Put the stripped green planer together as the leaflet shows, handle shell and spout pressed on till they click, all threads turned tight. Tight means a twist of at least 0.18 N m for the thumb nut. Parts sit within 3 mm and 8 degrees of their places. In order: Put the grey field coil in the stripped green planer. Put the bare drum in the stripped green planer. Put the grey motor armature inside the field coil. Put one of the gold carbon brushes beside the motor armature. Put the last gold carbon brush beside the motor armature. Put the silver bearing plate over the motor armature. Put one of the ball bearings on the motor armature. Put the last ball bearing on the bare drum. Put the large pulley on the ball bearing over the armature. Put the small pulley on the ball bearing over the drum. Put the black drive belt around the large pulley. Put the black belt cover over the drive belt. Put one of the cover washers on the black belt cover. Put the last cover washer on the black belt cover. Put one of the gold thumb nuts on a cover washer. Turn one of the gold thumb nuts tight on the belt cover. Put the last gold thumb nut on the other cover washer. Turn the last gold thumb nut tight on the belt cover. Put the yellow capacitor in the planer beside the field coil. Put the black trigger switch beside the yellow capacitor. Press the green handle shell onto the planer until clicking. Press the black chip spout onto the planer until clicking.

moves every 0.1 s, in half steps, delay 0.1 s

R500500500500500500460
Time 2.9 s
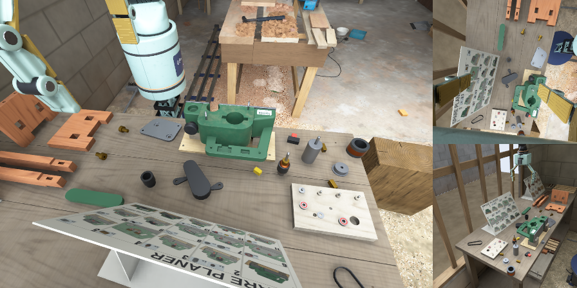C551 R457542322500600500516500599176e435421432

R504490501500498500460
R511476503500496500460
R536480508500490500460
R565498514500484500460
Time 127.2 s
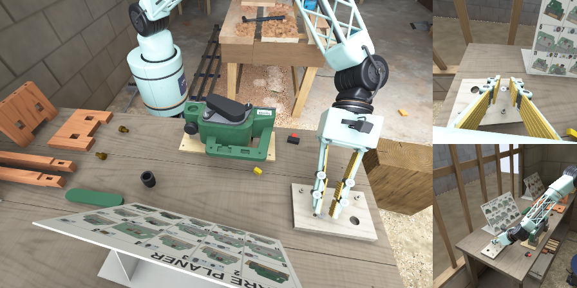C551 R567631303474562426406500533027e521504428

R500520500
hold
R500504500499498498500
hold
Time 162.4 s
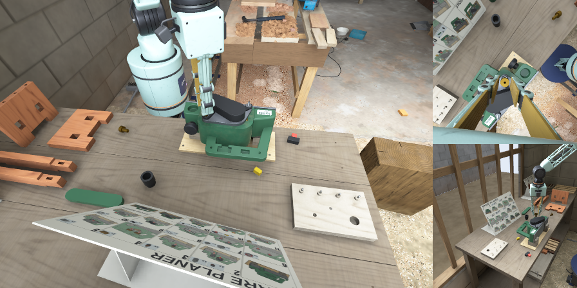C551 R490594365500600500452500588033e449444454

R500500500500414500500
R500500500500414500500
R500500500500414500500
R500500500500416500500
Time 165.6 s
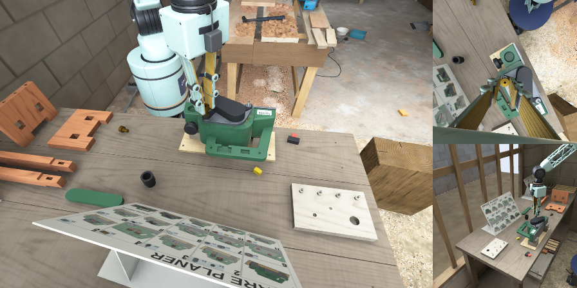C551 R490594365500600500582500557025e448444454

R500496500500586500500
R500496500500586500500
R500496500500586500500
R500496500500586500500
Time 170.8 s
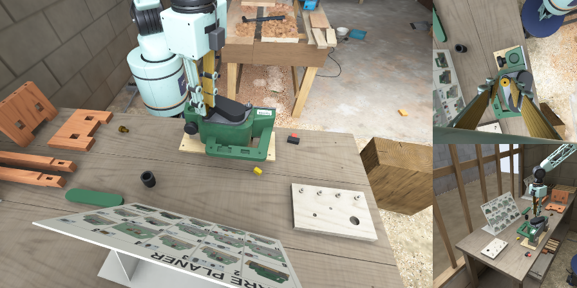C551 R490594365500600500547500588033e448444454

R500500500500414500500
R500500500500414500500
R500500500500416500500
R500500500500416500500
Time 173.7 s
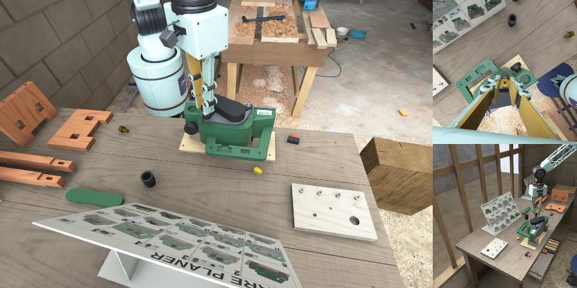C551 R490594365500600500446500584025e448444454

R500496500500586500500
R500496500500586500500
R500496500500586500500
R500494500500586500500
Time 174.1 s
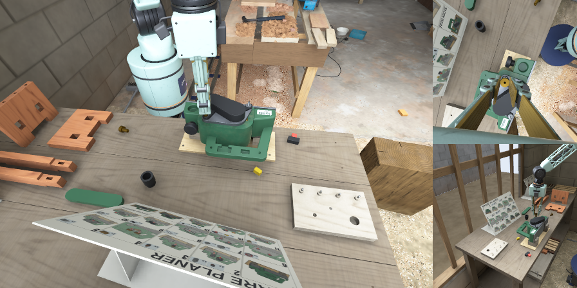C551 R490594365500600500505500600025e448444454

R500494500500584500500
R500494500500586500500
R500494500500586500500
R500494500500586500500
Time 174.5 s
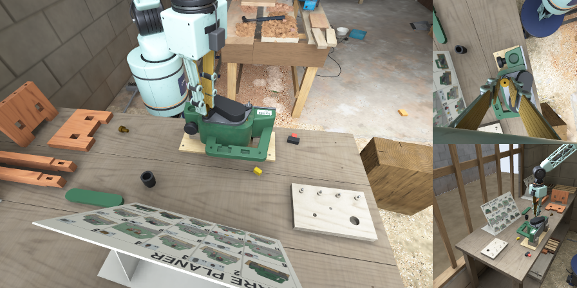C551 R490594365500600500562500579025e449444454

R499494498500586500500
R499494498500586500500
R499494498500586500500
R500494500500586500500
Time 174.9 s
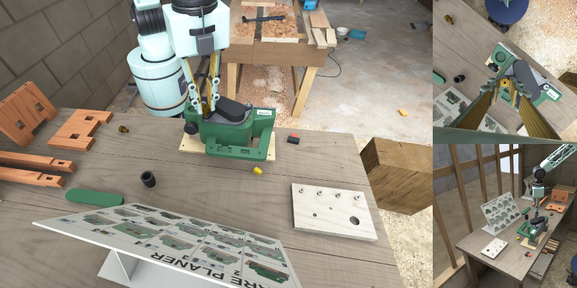C551 R490594365500600501598500520025e449444454

R500494500498584501500
R499494498498586501500
R499494498500586500500
R499494498500586500500
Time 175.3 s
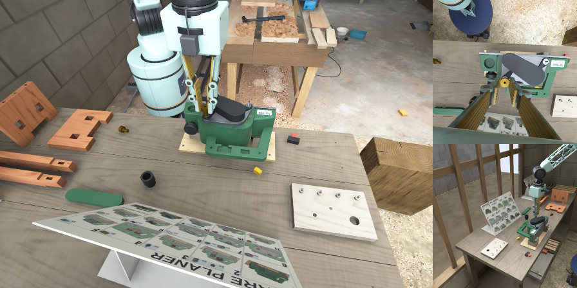C551 R490594365500600500592500460025e449444454

R499494498500586500500
R499494498498586501500
R499494498500586500500
R500494500500586500500
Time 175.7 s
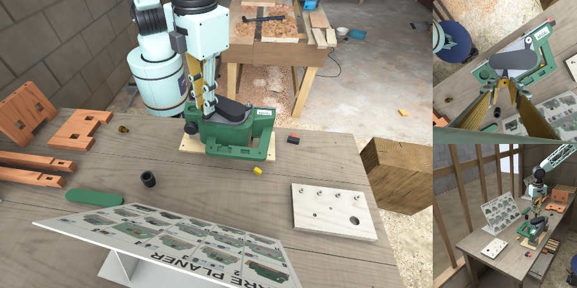C551 R490594365500600500551500414025e449444454

R500494500498586501500
R500494500498584501500
R499494498500584500500
R499494498499586498500
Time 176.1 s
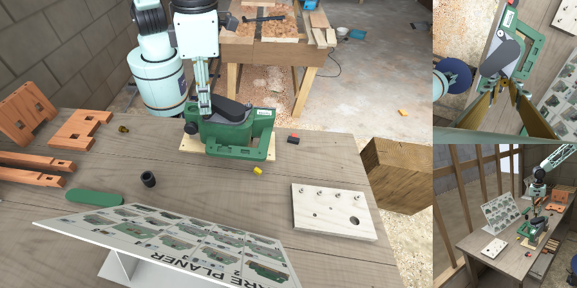C551 R490594365499600500500500400025e449444454

R500494500499586498500
R500494500500586500500
R500494500500586500500
R500494500500566500500
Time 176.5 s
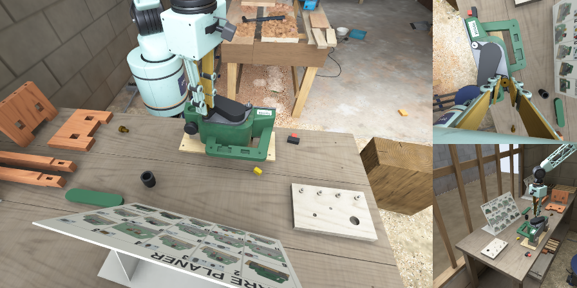C551 R490594365500600500442500418025e448444454

hold
R500494500500506500500
hold
R500494500500500500510
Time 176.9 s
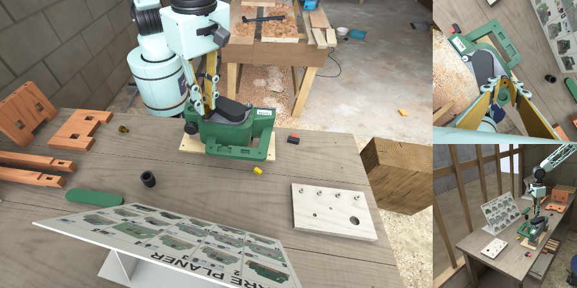C551 R490594365500600500421500439025e448444454

R500494500500500500508
hold
hold
hold
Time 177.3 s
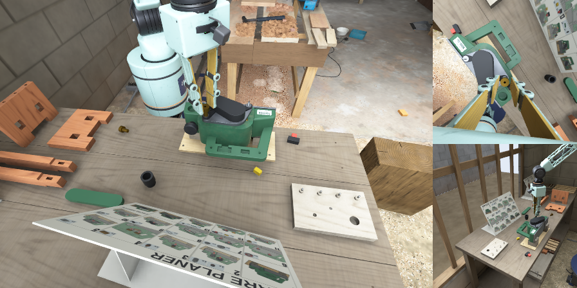C551 R490593365500600500421500439033e448444454

R498502501500480500500
R500502500500446500500
R500502500500422500500
R500500500500414500500
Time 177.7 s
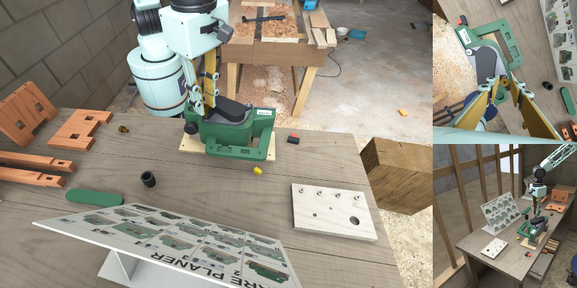C551 R490594365500600500444500417033e448444454

R500500500500414500500
R500500500500414500500
R500502500500416500500
R500502500500416500500
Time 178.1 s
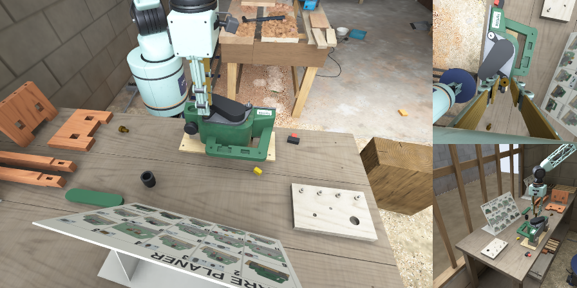C551 R490594365500600500495500400033e448444454

R500502500500416500500
R500502500500414500500
R500500500500416500500
R500500500500416500500
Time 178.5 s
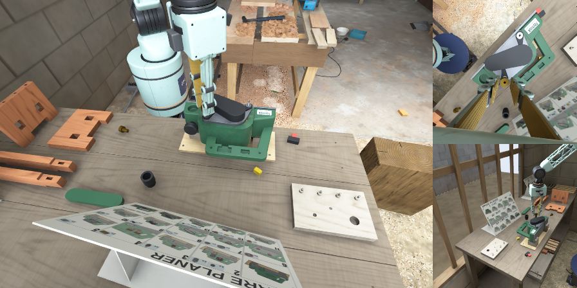C551 R490594365500600500559500420033e448444454

R500500500500414500500
R500500500500414500500
R500500500500414500500
R500500500500416500500
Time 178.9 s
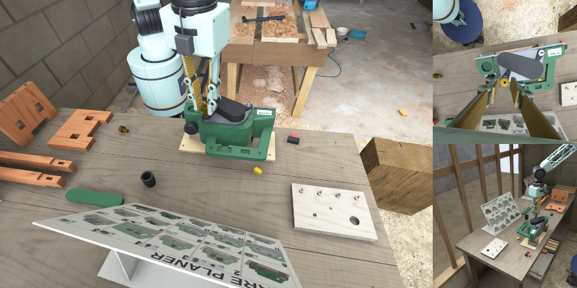C551 R490594365500600500592500462033e448444454

R500500500500416500500
R500500500500416500500
R500500500500416500500
R500500500500416500500
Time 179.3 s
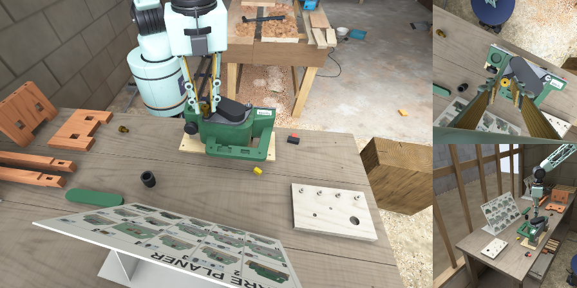C551 R490594365500600500596500529033e449444454

R500500500500414500500
R500500500500414500500
R500500500500414500500
R500500500500416500500
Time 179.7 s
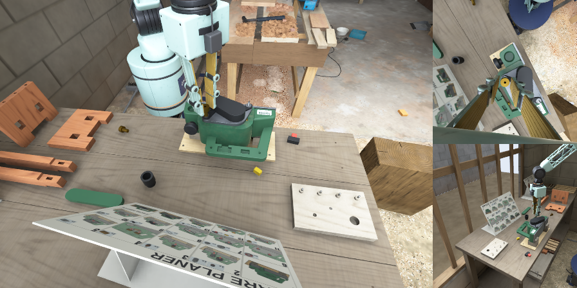C551 R490594365500600500561500579033e449444454

R500500500500416500500
R500500500500416500500
R500500500500414500500
R500500500500416500500
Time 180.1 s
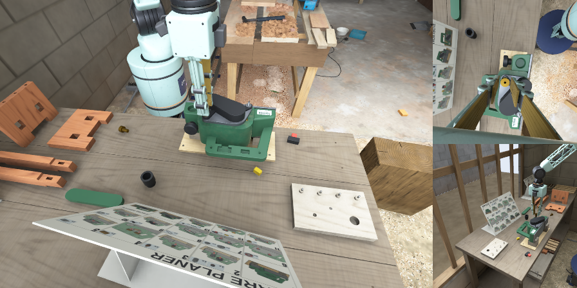C551 R490594365500600500505500600033e449444454

R500500500500416500500
R500500500500416500500
R500500500500416500500
R500500500500416500467
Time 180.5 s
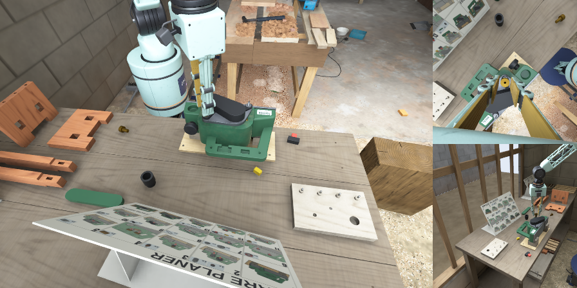C551 R490594365500600500447500585033e449444454

R500500500500440500500
R500500500500472500500
hold
hold
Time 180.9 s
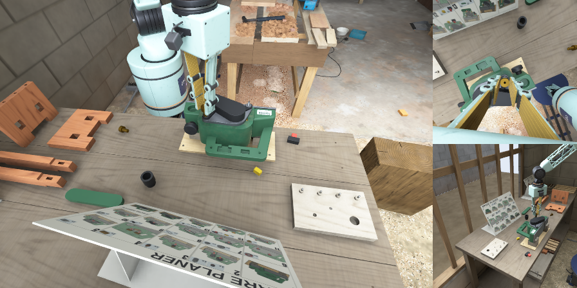C551 R490594365500600500426500567025e449444454

R500500500499524498500
R500500500500558500500
R500498500500580500500
R500498500500586500500
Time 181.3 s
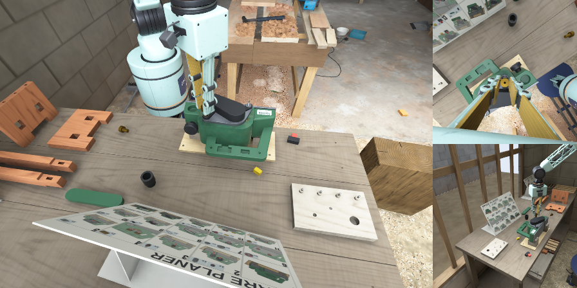C551 R490594365500600500446500584025e449444454

R500498500500586500500
R500498500500586500500
R500498500500584500500
R500498500500584500500
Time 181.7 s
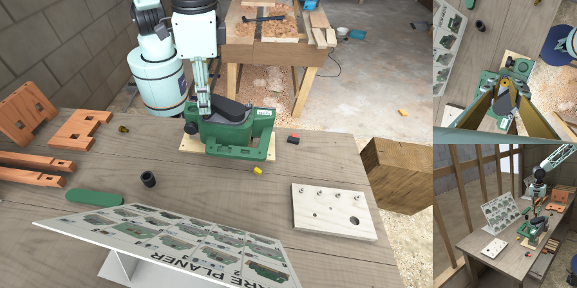C551 R490594365500600500504500600025e449444454

R500496500500586500500
R500496500500586500500
R500496500500584500500
R500496500500584500500
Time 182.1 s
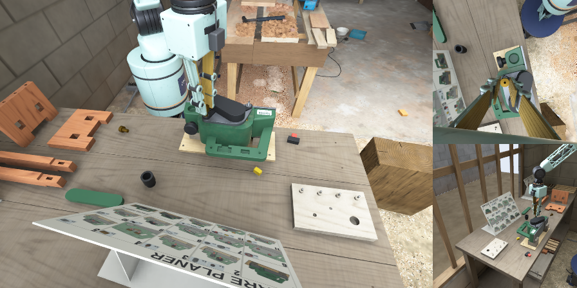C551 R490594365500600500567500575025e448444454

R500496500500586500500
R500496500500586500500
R500496500500586500500
R499496498500584500500
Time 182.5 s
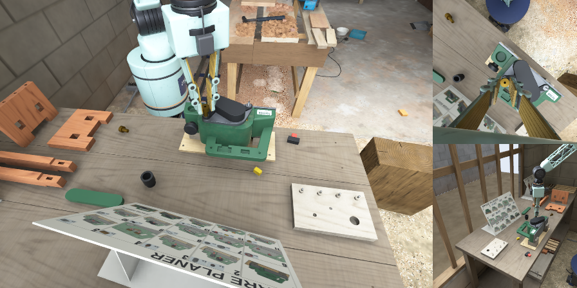C551 R490594365500600500597500523025e448444454

R499496498500586500500
R499496498500586500500
R500496500500586500500
R501496502500586500500
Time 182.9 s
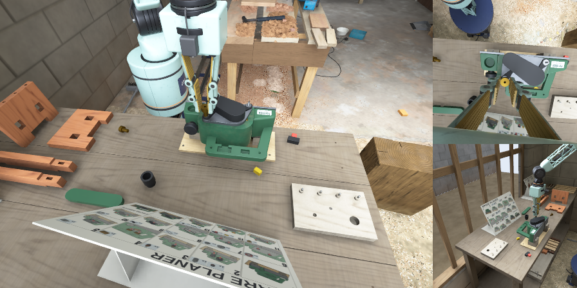C551 R490594365500600500593500463025e448444454

R501498502500586500500
R500498500500588500500
R500498500500586500500
R500498500500586500500
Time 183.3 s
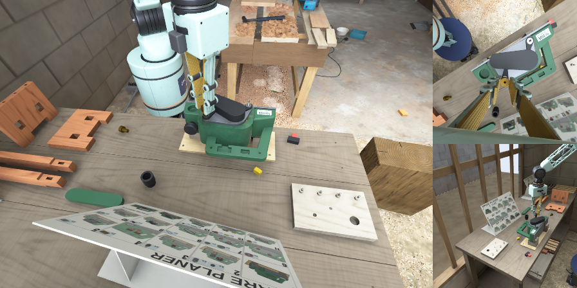C551 R490594365500600500555500416025e448444454

R500498500500586500500
R500500500500588500500
R500500500500588500500
R500500500500586500500
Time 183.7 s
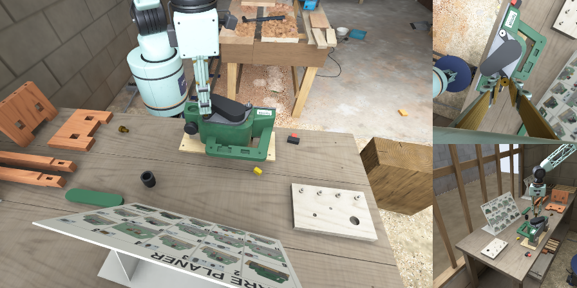C551 R490594365500600500504500400025e448444454

R500500500500586500500
R500500500500586500500
R500500500500586500500
R500500500500584500500
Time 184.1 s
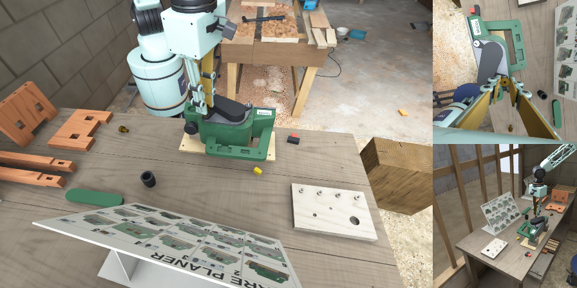C551 R490594365500600500440500420025e448444454

R500500500500560500500
hold
R500500500500506500500
hold
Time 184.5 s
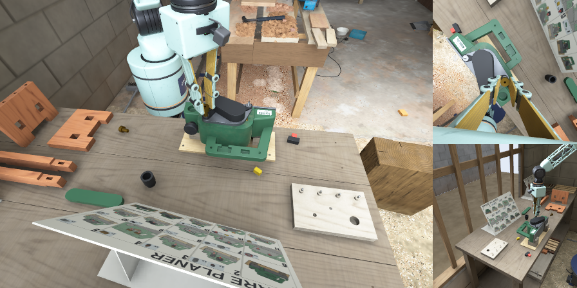C551 R490594365500600500421500439025e448444454

hold
R500500500500500500510
hold
hold
hold
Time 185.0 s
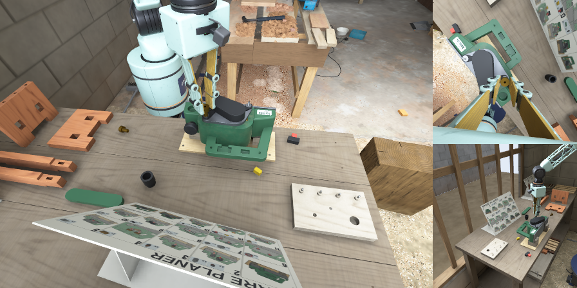C551 R490594365500600500421500439032e448444454

R500498500500500500509
R500484500
R498466501
R481454506500496500500
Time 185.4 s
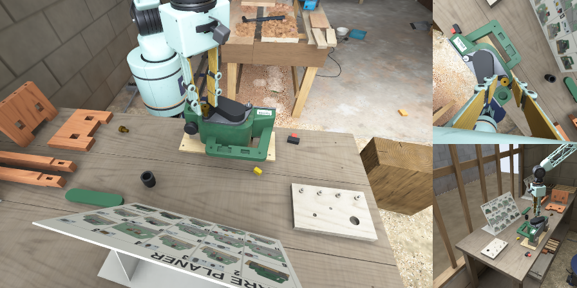C551 R490592365500600500421500439044e448444455

R457454511500492500500
R426480518500490500500
R405516525500488500500
R396544528501484502500
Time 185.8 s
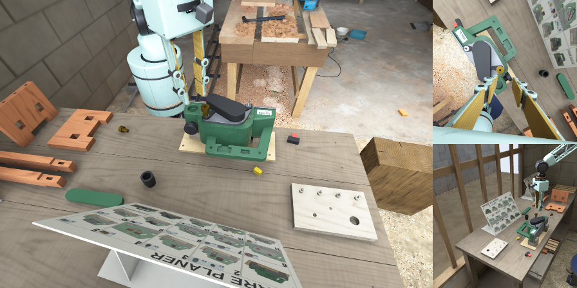C551 R477587368501600500425500433044e440439462

R394548530501482502500
R394546530501482502500
R392544531501480502500
R392544529501480504500
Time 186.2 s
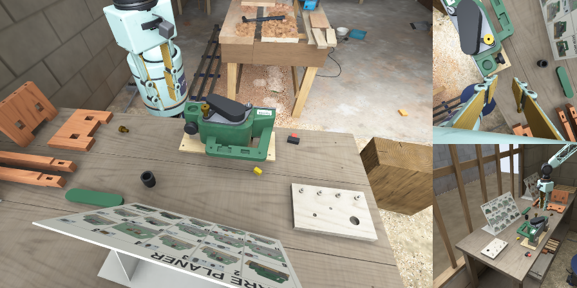C551 R457595373502600500433501425044e434438463

R394546528499480504500
R394546528499480504500
R394546530499480504500
R394546528502482506500
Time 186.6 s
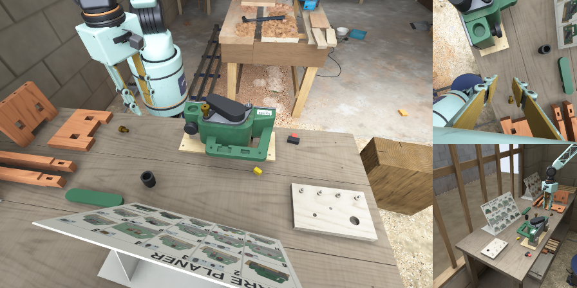C551 R433606380503600500447501415044e423437463

R394546530502482506500
R394546528500482506500
R394548530500484506500
R407550524500486506500
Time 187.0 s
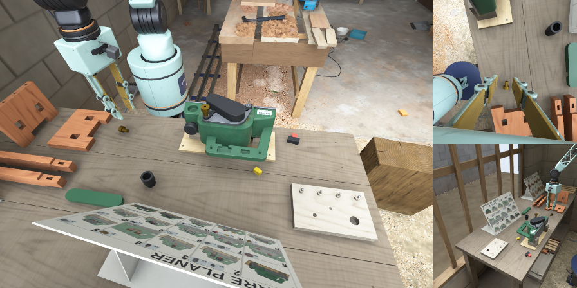C551 R414614385502600500456501410044e416438461

R425552521500490506500
R454548514500494506500
R479540506501496504500
R496524499
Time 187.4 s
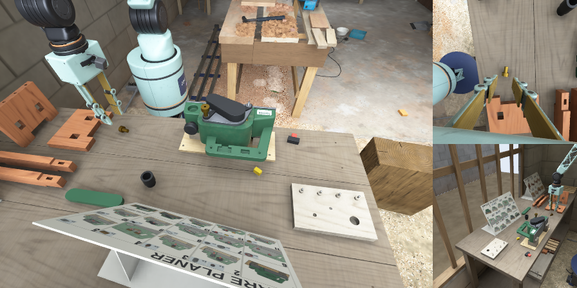C551 R401624389502600500462500407044e409441455

hold
hold
hold
R506518498499504502500
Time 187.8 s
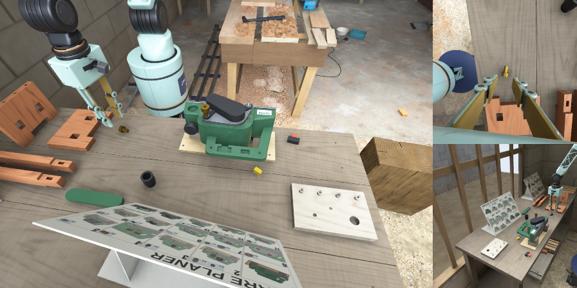C551 R400626389501600500463500407044e408442452

R511534496499506502500
R511548496
R506548498500504500500
R502544499
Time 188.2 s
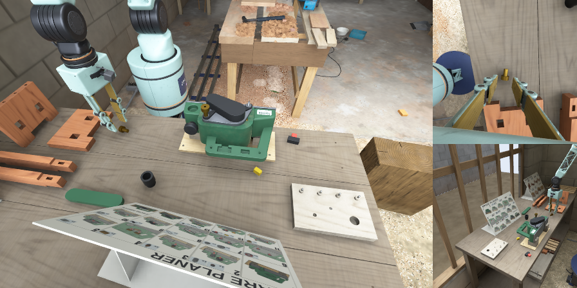C551 R402633389500600500460500408044e409445447

R500534500
R500518500
hold
hold
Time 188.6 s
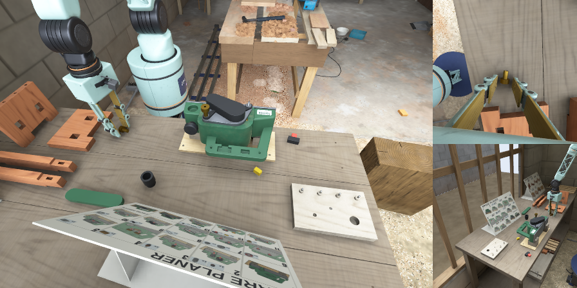C551 R402639388500600500459500409044e408449440

hold
R500502500500500500460
R500502500500500500460
R500500500500500500460
hold
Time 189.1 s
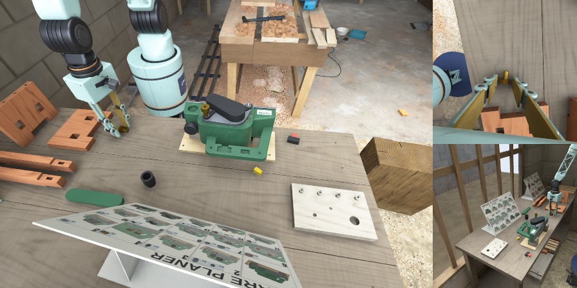C551 R402639388500600500459500409044e408449440

hold
hold
R500500500500500500460
R500500500500500500469
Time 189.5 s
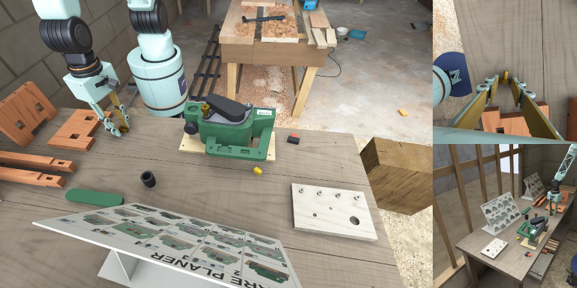C551 R402639388500600500459500409031e408448440

hold
hold
R500498500
R500482500
R500462500499498502500
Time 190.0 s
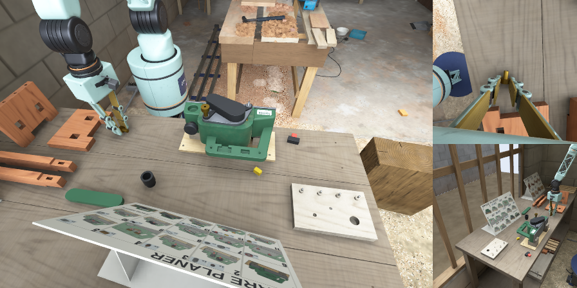C551 R402639388500600500459500409024e409448441

R506434500496494507500
R514416498493490512500
R532404496491488519500
R551406495489484524500
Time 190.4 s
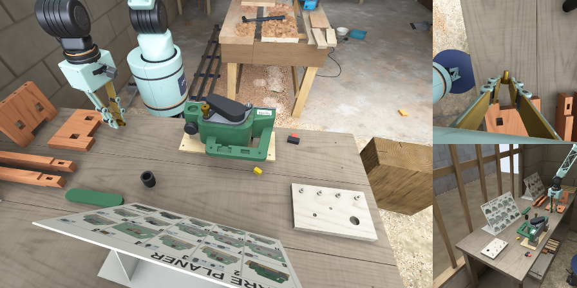C551 R404625388494600496464494407024e415439458

R565422493489484526500
R569442492491486524500
R572458490492486521500
R574468494492486523500
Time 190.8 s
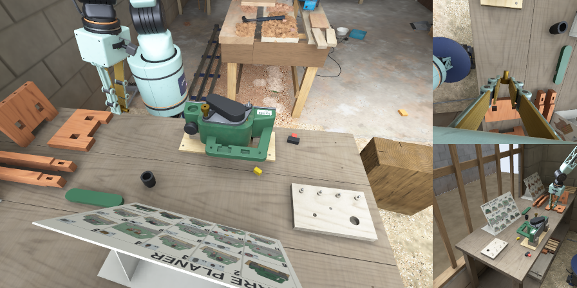C551 R415611387479597488475482405024e424435469

R573474492492486521500
R573478492492486521500
R571476493494486523500
R573476492494486523500
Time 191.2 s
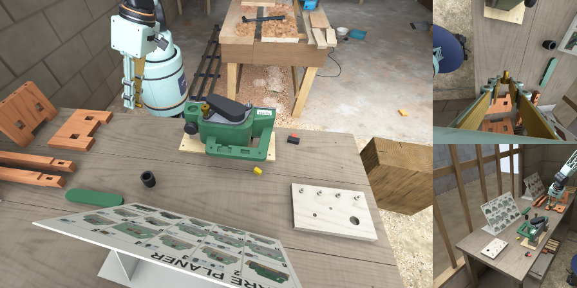C551 R432604386463590478489473404024e438435473

R575478492495486525500
R577478493494486527500
R581476492495484531500
R585474491495484533500
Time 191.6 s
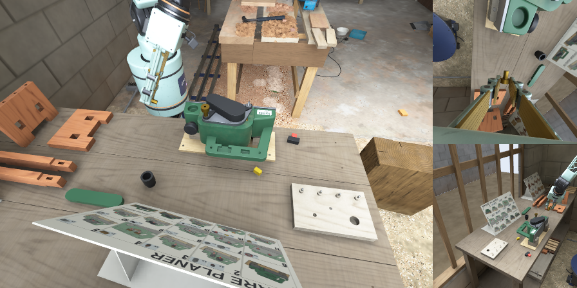C551 R447599384450581470504468405024e452438471

R589474490494484535500
R595470490495486539500
R601468490495486544500
R609466487495486545500
